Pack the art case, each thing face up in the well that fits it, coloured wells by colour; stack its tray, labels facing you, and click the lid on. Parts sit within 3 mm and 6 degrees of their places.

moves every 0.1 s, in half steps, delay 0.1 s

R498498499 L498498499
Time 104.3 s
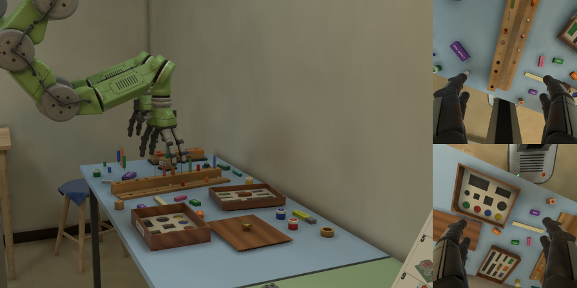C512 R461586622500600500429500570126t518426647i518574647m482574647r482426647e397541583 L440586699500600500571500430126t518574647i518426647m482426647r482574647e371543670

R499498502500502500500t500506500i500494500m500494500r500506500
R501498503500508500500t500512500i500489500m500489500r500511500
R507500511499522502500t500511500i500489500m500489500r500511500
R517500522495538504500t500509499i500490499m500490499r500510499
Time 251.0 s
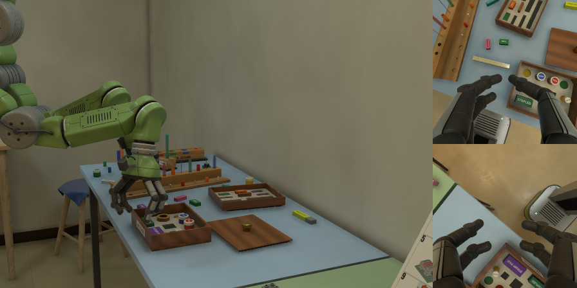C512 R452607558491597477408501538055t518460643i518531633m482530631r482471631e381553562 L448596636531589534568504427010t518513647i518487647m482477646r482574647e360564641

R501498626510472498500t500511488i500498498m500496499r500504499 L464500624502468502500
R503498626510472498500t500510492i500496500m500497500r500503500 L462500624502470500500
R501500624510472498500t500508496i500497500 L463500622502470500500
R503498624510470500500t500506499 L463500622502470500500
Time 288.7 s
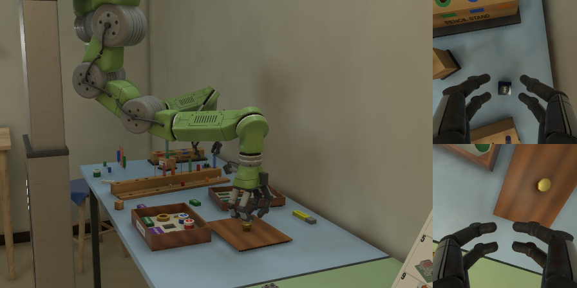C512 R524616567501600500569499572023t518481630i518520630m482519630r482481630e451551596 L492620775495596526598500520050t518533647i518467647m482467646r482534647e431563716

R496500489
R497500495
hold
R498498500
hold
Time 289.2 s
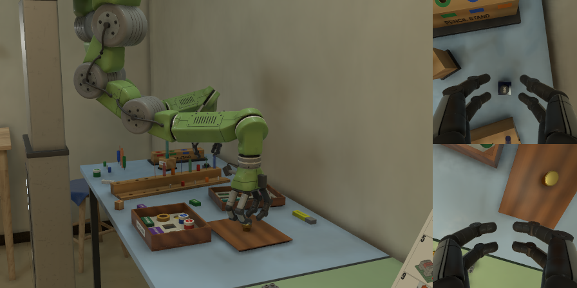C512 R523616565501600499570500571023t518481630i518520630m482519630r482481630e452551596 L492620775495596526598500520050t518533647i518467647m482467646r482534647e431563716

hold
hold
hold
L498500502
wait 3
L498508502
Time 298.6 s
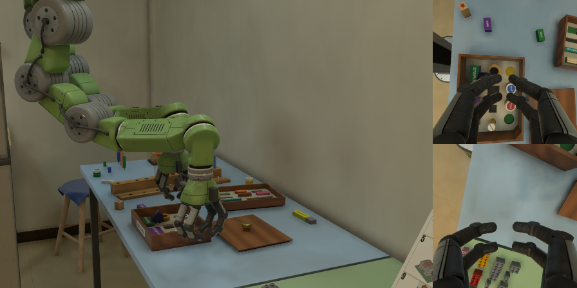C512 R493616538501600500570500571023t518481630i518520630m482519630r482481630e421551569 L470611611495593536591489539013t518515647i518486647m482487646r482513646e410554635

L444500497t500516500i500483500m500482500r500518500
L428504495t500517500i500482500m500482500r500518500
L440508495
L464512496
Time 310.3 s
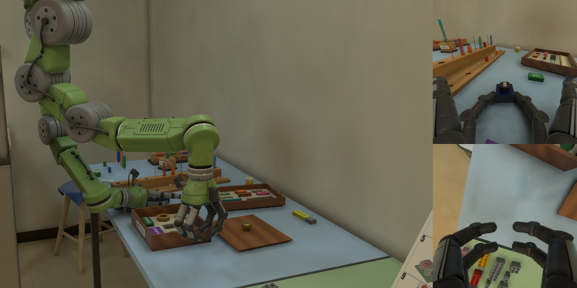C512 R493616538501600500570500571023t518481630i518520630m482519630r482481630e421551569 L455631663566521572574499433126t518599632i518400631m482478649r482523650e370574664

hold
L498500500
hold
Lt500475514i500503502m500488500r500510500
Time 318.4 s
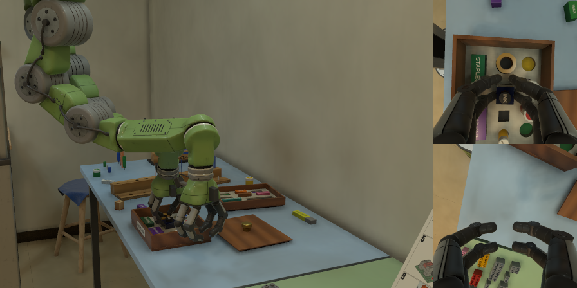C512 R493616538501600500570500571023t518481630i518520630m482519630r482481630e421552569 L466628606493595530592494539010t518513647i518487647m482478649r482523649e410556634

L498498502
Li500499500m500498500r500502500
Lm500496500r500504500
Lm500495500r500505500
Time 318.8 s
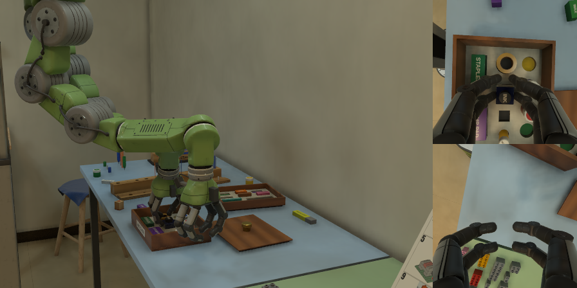C512 R493616538501600500570500571023t518481630i518520630m482519630r482481630e421552569 L466628606493595530592494539011t518513647i518486647m482476649r482525649e410556634

Lm500497500r500503500
Lm500500499r500501499
Lm500501498r500499498
Lr500500498
hold
Lm500499499
hold
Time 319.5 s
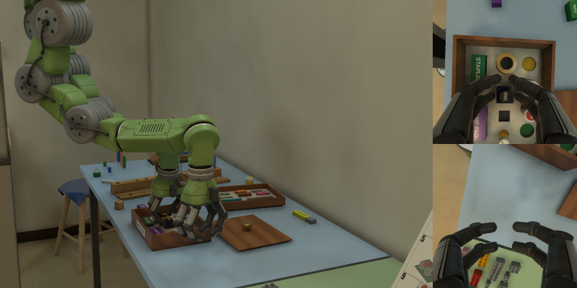C512 R493616538501600500570500571023t518481630i518520630m482519630r482481630e421552569 L466628606493595530592494539011t518513647i518486647m482474647r482528647e410556634

hold
Rt500496500i500503500m500504500r500496500 L498492500
L498484502
Rr500497500 L497464506
R498496502 L494442513500496500500
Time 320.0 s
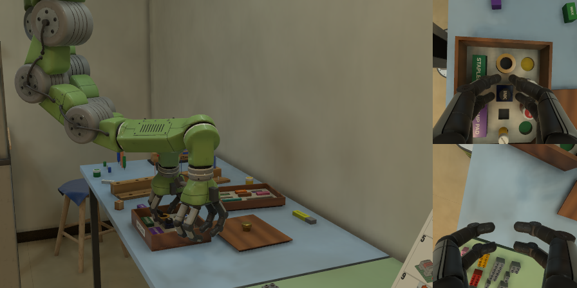C512 R493616538501600500570500571029t518477630i518522630m482522630r482477630e421552569 L466625607493595530592494539011t518513647i518486647m482474647r482528647e409557635

R498490510 L490422535500490500500
R501482520 L487416559502484500500
R503484533500498500500 L486432565502480500500
R504488541500496500500 L486450561502482502500
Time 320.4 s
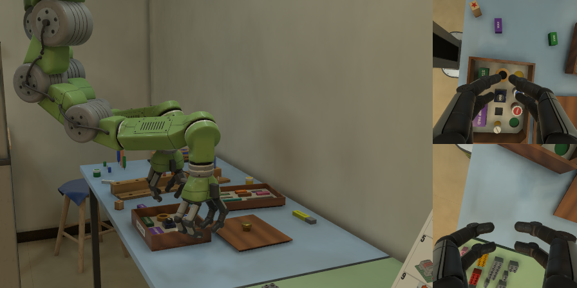C512 R493614542501600499570500571030t518477630i518523630m482523630r482477630e421551570 L464609616491595529587493549011t518513647i518486647m482474647r482528647e406558641

R503492545500496500500 L485460558502484502500
R505492543 L485460556502484500500
R506492564500496498500 L480460572502478500500
R506496600502492500500 L474460599502470502500
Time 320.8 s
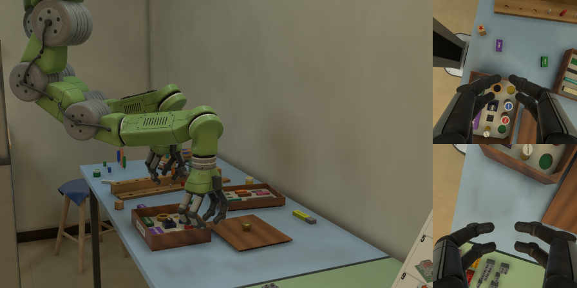C512 R495613553501600499568500573030t518477630i518523630m482523630r482477630e419550572 L461600629487595528580493560011t518513647i518486647m482474647r482528647e401551648

R506498627502490500500 L467466620500464502500
R503498632500490500500e498500510 L463482628500462500500e455464556
R497498631500490500500 L462494626502462500500
R494498629502490498500 L462498624502462500500
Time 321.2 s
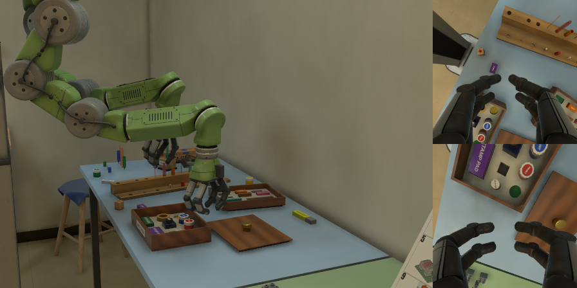C512 R496612580500600498562501578030t518477630i518523630m482523630r482477630e419549576 L453596656480595523561494579011t518513647i518486647m482474647r482528647e391544660

R486500623502490498500 L458500621502462500500
R483500621502490500500 L457500621502462500500
R477500620502490500500 L455500620502462500500
R473498619502490500500 L452500622502462500500
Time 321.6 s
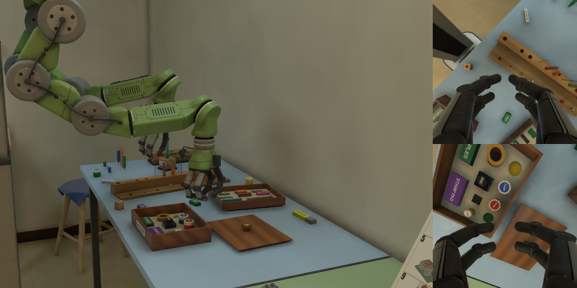C512 R492612607501600499556501583030t518477630i518523630m482523630r482477630e420548581 L444596681474595516536494593011t518513647i518486647m482474647r482528647e384544667

R465498616502490500500 L450500622502462502500
R462498613502492500500 L448500621502462502500
R456500609502492500500 L447500619502464500500
R452500608502490500500 L445500619504464501500
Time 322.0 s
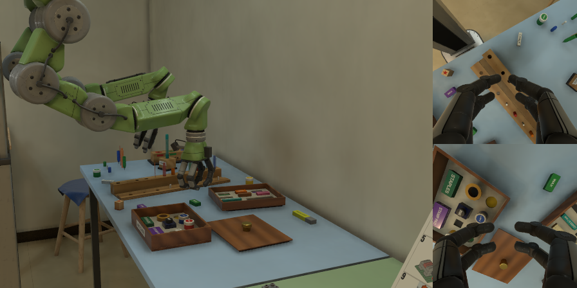C512 R483613634501600499550501587030t518477630i518523630m482523630r482477630e421547587 L432596710470595506506495600011t518513647i518486647m482474647r482528647e381544672

R447500605502490500500 L443498616504462501500
R441498604502490500500 L441498616502462500500
R435498601502490502500 L439498616502464500500
R430498598502490502500 L437498616502464500500
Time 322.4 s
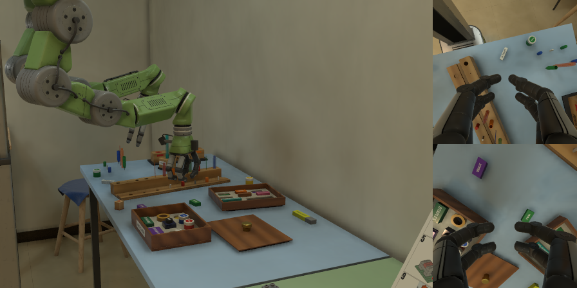C512 R472613653501600499544501590030t518477630i518523630m482523630r482477630e422545595 L421596731469595499481495598011t518513647i518486647m482474647r482528647e383544680

R426500596502490500500 L435500613502462500500
R421500591502490500500 L433500613502462500500
R415498590502490500500 L432498611504462501500
R409498587502490500500 L430496610504464501500
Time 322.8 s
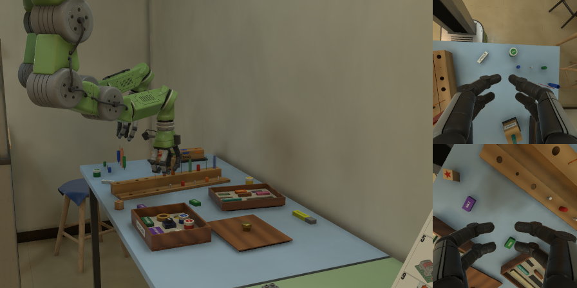C512 R455613674501600499538501593030t518477630i518523630m482523630r482477630e420543606 L407596755470595490454495589011t518513647i518486647m482474647r482528647e385544695

R406498584502490502500 L433496603502466500500
R402498582502490502500 L439496590502470500500
R401502577502492500500 L453496567504478501500
R402506569502492500500 L472496538504486501500
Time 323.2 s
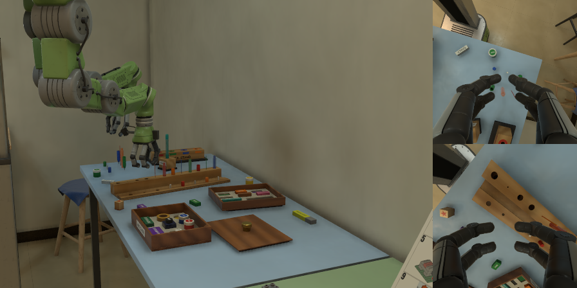C512 R434613692501600499531501595030t518477630i518523630m482523630r482477630e416540618 L394596774473595484436495577011t518513647i518486647m482474647r482528647e384541711

R419518552502492502500 L487496516
R444534532 L497496504502498500500
R471540516 L500496498
R489530504504498501500
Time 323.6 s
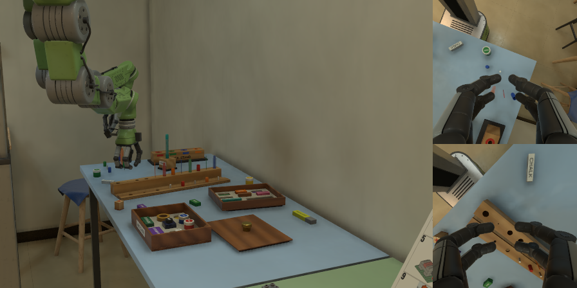C512 R421619701500600499528501596030t518477630i518523630m482523630r482477630e412539627 L392596776473595484434494575011t518513647i518486647m482474647r482528647e384541713

R498516498
R501506496502500500500
R500500498
hold
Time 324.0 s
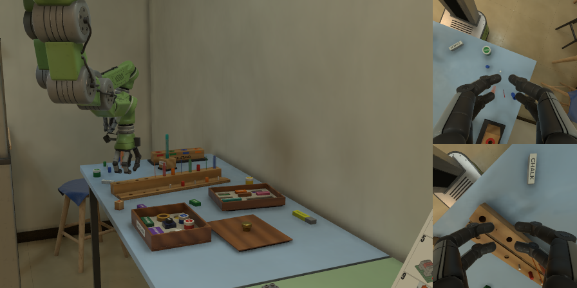C512 R421622701500600500527500596030t518477630i518523630m482523630r482477630e412541626 L393596776473595484434494575011t518513647i518486647m482474647r482528647e384541713

hold
hold
hold
R501496496 L501496494
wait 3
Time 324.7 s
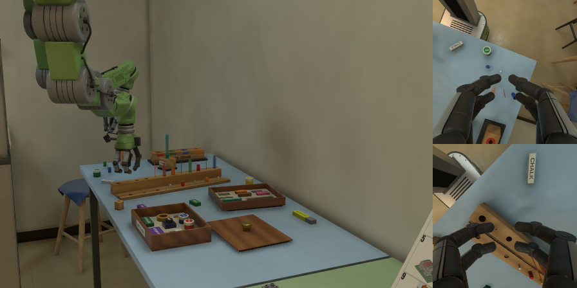C512 R421621701500600500527500596030t518477630i518523630m482523630r482477630e412541626 L393596776473595484434494575011t518513647i518486647m482474647r482528647e384541713

hold
B496507500
B490519500
B484532500
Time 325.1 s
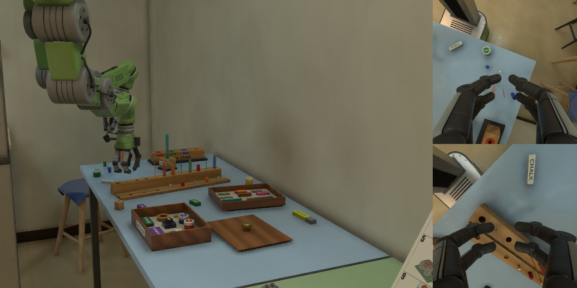C512 R419621703500600500527500596030t518477630i518523630m482523630r482477630e409541629 L391595777472595485434493575011t518513647i518486647m482474647r482528647e381541715

R489500504 B480539500
B477543500
B478541500
B482534500
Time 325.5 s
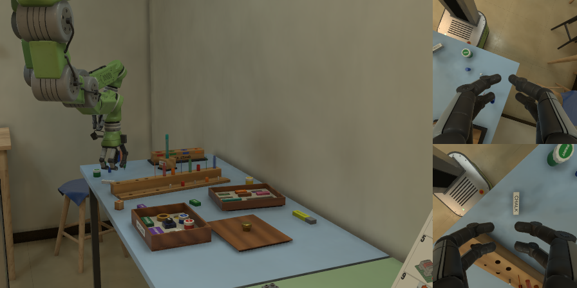C512 R402622717501600500527500596030t518477630i518523630m482523630r482477630e394541641 L374596792473595484434494575011t518513647i518486647m482474647r482528647e366541728

B489522500
B495509500
hold
hold
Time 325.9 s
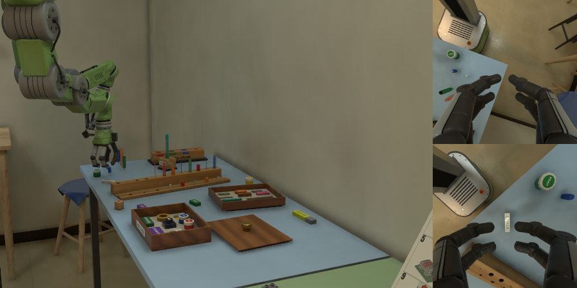C512 R398622720501600500527500596030t518477630i518523630m482523630r482477630e389541645 L369596795473595484434494575011t518513647i518486647m482474647r482528647e361541731

hold
hold
hold
hold
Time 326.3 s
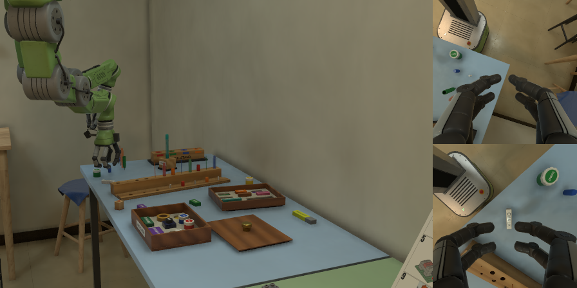C512 R398622720501600500527500596030t518477630i518523630m482523630r482477630e389541645 L369596795473595484434494575011t518513647i518486647m482474647r482528647e361541732

hold
hold
hold
R500506502
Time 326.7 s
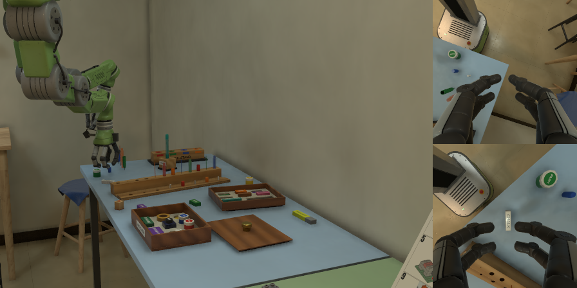C512 R398622720500600500527500596030t518477630i518523630m482523630r482477630e389541645 L370596795473595484434494575011t518513647i518486647m482474647r482528647e361541732

R498516510
R498518510
R500518502
R500512498
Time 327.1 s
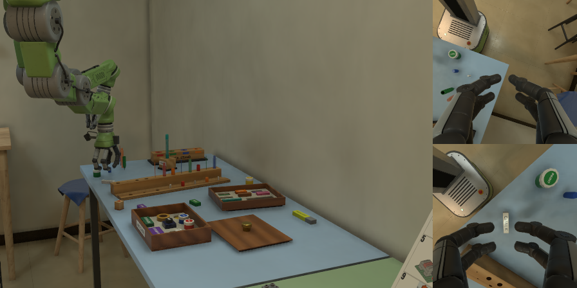C512 R398626722500600500527500596030t518477630i518523630m482523630r482477630e389541648 L370596795473595484434494575011t518513647i518486647m482474647r482528647e361541732

hold
R499500496
hold
R498498498
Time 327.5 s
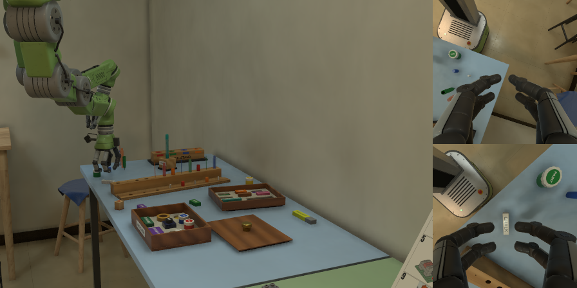C512 R398627722500600500527500596030t518477630i518523630m482523630r482477630e389541648 L370596795473595484434494575011t518513647i518486647m482474647r482528647e361541732

hold
hold
hold
R500506498
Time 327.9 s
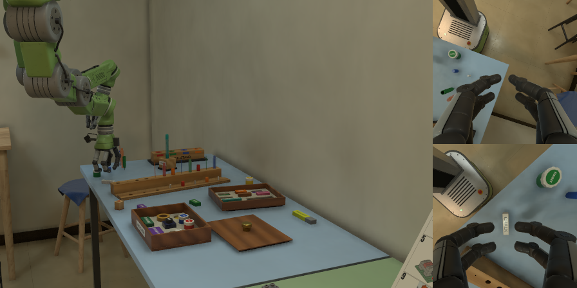C512 R398626722500600500527500596030t518477630i518523630m482523630r482477630e389541648 L370596795473595484434494575011t518513647i518486647m482474647r482528647e361541732

R500518498
R500538500
R500550502
R500542500
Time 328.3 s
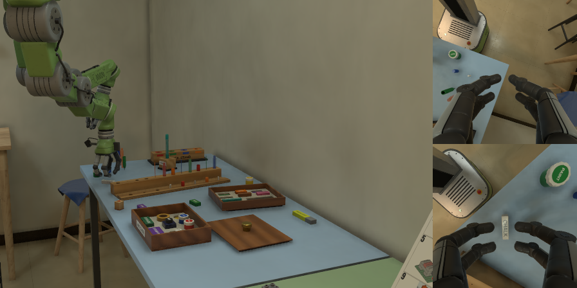C512 R398634722500600500527500596030t518477630i518523630m482523630r482477630e389542651 L370596795473595484434494575011t518513647i518486647m482474647r482528647e361541732

R500526498502498500500
hold
R499502496
hold
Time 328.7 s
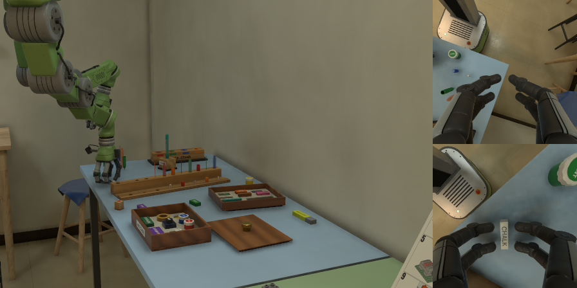C512 R399638723500600500526500596030t518477630i518523630m482523630r482477630e390543652 L370596795473595484434494575011t518513647i518486647m482474647r482528647e361541732

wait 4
R498498498
hold
hold
Rt500507500i500495500m500495500r500505500
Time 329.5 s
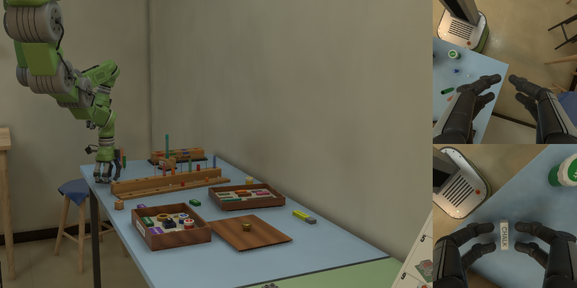C512 R398638723500600500526500596030t518477630i518523630m482523630r482477630e390543652 L370596795473595484434494575011t518513647i518486647m482474647r482528647e361541732

hold
Ri500495500r500505500
Ri500495500m500495500r500505500
Rt500501500i500495500m500495500r500505500
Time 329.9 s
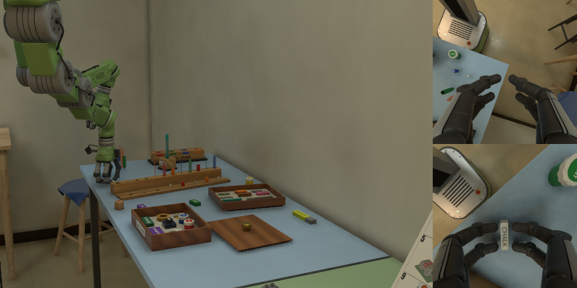C512 R398638723500600500526500596017t518484630i518516630m482517630r482484631e390543652 L370596795473595484434494575011t518513647i518486647m482474647r482528647e361541732

Rt500502500i500495500m500495500r500505500
Rt500503500i500495500m500495500r500505500
Rt500503500i500495500m500495500r500505500
Rt500504500i500498500m500501500r500500499
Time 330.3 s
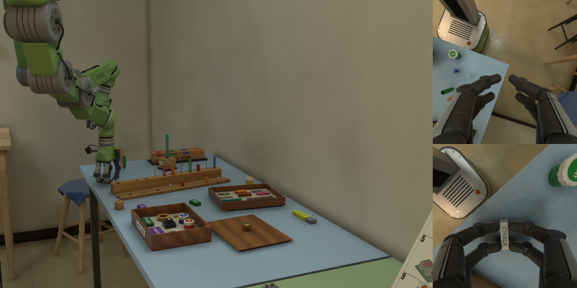C512 R398638723500600500526500596010t518486631i518512631m482513631r482487631e390543652 L370596795473595484434494575011t518513647i518486647m482474647r482528647e361541732

Rt500500499i500497498m500497498r500503498
Rt500502498i500494496m500493496r500507496
Rt500504496i500491494m500490494r500510494
Rt500505497i500492495m500491495r500509495
Ri500493496
